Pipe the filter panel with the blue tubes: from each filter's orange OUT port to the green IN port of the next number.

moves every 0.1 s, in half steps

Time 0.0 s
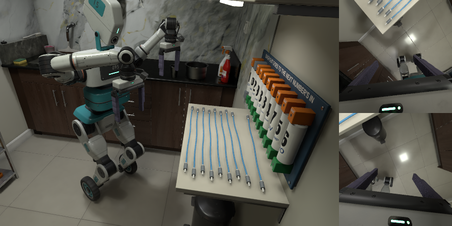C529 R458622459500600500436500423128e384567456 L501601554500600500437500423128e496547628

R500500500500500500460 L500500500500500500460
R496500502498502499460 L500512476499510483460
R490500502497506497460 L498530439497526455460
R485498502495510496460 L493540411493540438500
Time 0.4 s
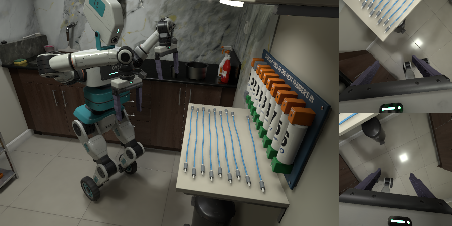C529 R456622459501600498434500425093e382567455 L501606546521598498429514431108e494544624

R483498504495512496460 L491538399486550434460e463464446
R483498507494514498460 L488536396480558437460e466470454
R482498508494514498460 L482534396478564443460e476482460
R483498507494514498460 L472530396478570452465e491496468
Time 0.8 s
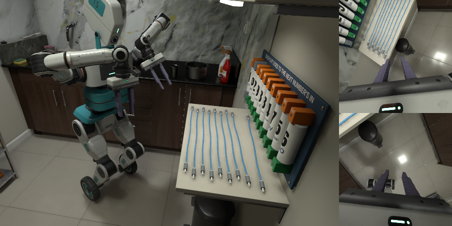C529 R453622461503600494427498432037e377566455 L497614523555578468418543463029e487538612

R482498505493514496475 L467528399479576460500e506508476
R482498505494514495500 L458526402481578467500
R482498508495514496500 L450524408483580471500
R482498508494514498500 L442522414486580474500
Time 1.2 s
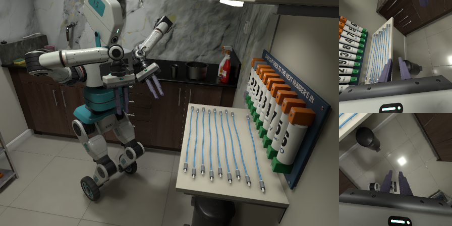C529 R449621462506599488420498441023e372565455 L488619503541559430421561504023e491542607

R483498507494514498500 L437522420484580476500
R482496505493514496500 L436520428483582474500
R481498507493516496500 L435520435484582473500e561578500
R481498510494516498500 L439518449483582471500e553576504
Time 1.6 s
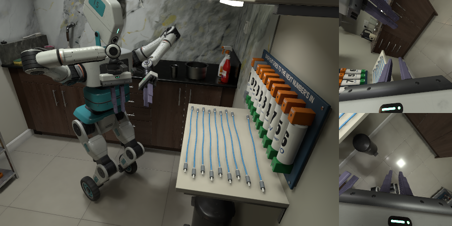C529 R445621464507598482413497450023e369564455 L473624487502545411448577538023e504556605

R482496508494516498500 L441516464484582470500
R483496507494514498500 L446516482485582468500
R482498508494514498500 L455514500487580467500
R482498508494514498500 L466510521488580465500
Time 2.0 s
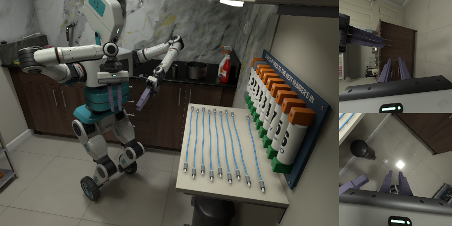C529 R441620465507597477408497461023e366562456 L462627485459542419496588547023e511569605

R482496508494514498500 L476508540491578465500
R483496507494514498500 L487504558491576465500
R484498510496514499500 L496500574490578462500
R484498510496514499500e493488508 L504498589490578462500
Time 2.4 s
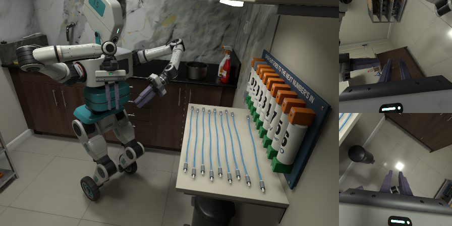C529 R437619467506596472404497471023e364561456 L460627498433553448545585528023e513574606

R484498510494514498500e492486509 L510492597492578461500
R482496511494514498500 L516488602493578459500
R482496511496516499500 L524490606494576458500e486464495
R484498510496516499500 L532490606494576455500e482456500
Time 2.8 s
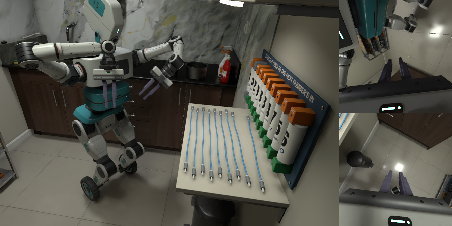C529 R433618469504595468402498482023e363558458 L465626521433572484574566489023e512569606

R484498510494514498500 L538492605497574452500e479454503
R481496510494512498500 L545492601498572451500e476454509
R482496511496514499500 L552490599500572449500e474454514
R482496511496514499500 L558488594501572445500e475454523
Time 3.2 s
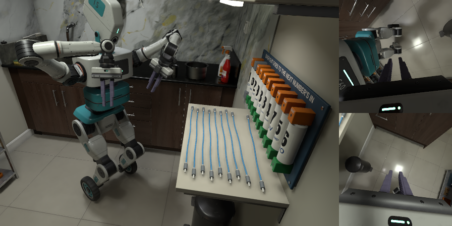C529 R430618472502593463400499493023e362556459 L475624542464593511576536445023e507560609

R482496511496514499500 L564486588501570445500e475456534
R482496511494514500500 L568482584502568443500
R482498511494514500500 L572480579501568442500
R484496512496512499500 L573478572501564442500
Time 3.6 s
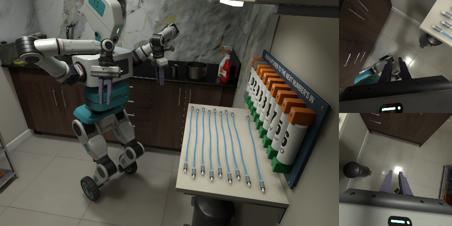C529 R426617474499591459400500503023e363553461 L491620560514598517548508413023e503553619

R484496512496512499500 L569476564502556443500e482486566
R488498508497508500500 L548480542503540460500e485490548
L520492517502518483500
hold
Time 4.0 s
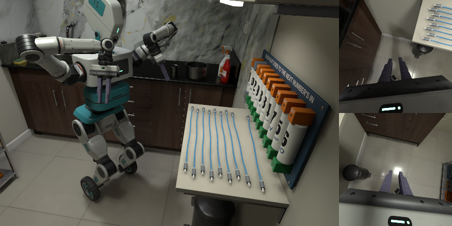C529 R424617475497591458400500508023e363552462 L499617567540591511526500404023e500551629

R500500500
L500500500
hold
B500500499
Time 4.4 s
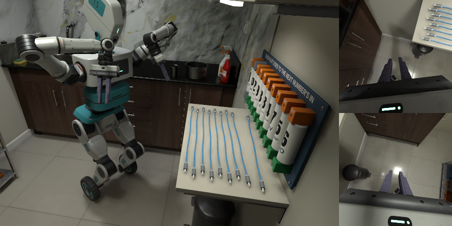C529 R424617476497591458400500508023e363552462 L499616567540591511527500404023e500551629

B500500490
B500500475
L498500499 B500500459
R498502499 B500500446
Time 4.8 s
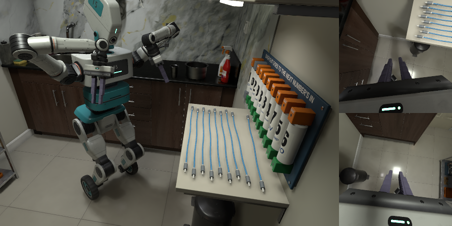C529 R414617473493591459401500516023e355552465 L498617558541591508518500402023e503551622

L498500499 B500500437
R497500500500502500500 L498500499 B500500432
B500500432
B500500437
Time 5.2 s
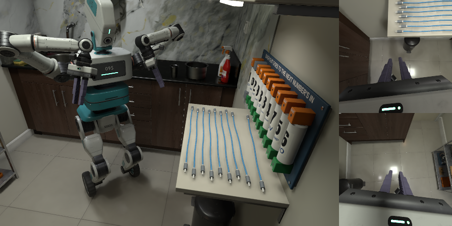C529 R392617471485591461407500537023e333552475 L491617537542591499498500400023e510551598

B500500446
B500500459
B500500475
R503500500 L502500501 B501500490
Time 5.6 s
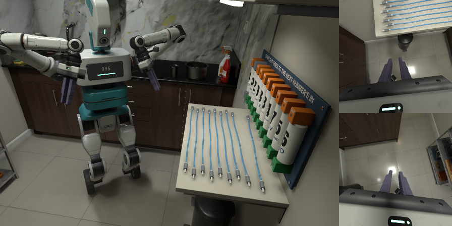C529 R381617472481591463412500547023e320552483 L486617526541591495487500401023e511551583

B505500499
B513500501
L501500498 B523500501
B532500500
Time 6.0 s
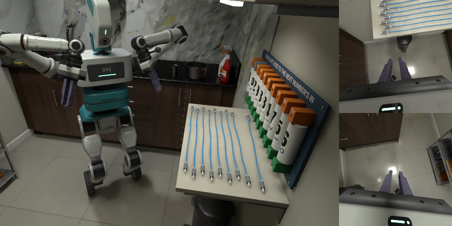C529 R384617466481591463412500547023e323552479 L489616521541591495487500401023e514551578

B539500500
B546500500
R501500498500498500500 B553500500
B559500500
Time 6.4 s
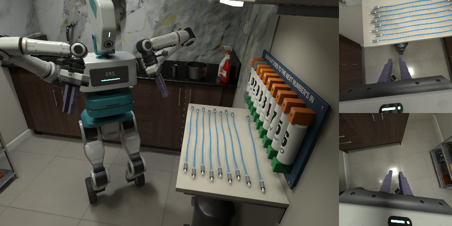C529 R393616450481591462411500546023e332552461 L498616505541591495487500401023e523551561

B563500500
B566500500
B568500501
B569500501
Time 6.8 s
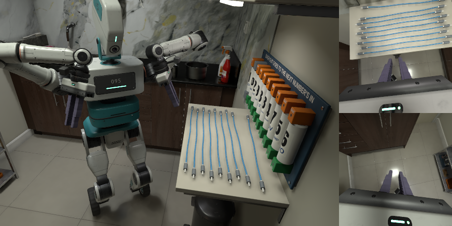C529 R408617421481591462411500546023e345552436 L513616476541591495487500401023e536551536

B569500500
B568500500
B565500500
B561500500
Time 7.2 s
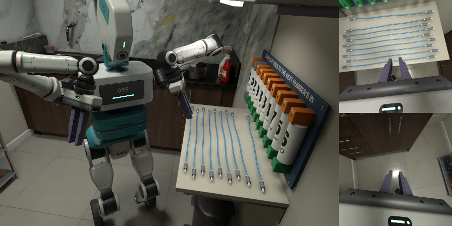C529 R422617394481591463411500546023e359552409 L527617450541591495487500401023e550551509

B557500500
B551500500
B544500500
B537500501
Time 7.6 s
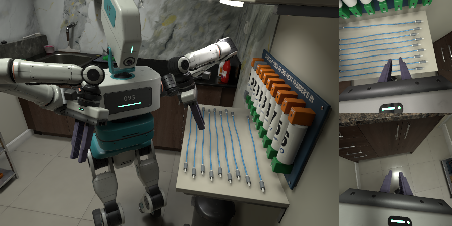C529 R431617377481591463411500546023e370552389 L536617432541591495487500401023e561551489

B529500501
B521500500
B512500500
B504500501
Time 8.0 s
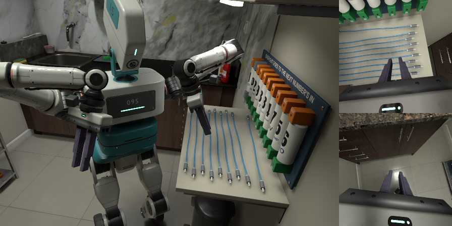C529 R436617368481591463411500546023e374552380 L540617424541591495488500401023e565551480

B499500507
B499500517
B500500528
L503502500 B501500537
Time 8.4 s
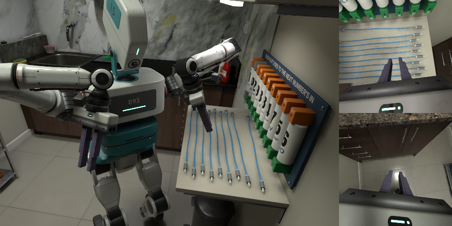C529 R442617368483591461408500540023e379552377 L543617430542591498494500400023e565551486

B500500545
R502500501 L500500503 B500500554
B500500561
B501500567
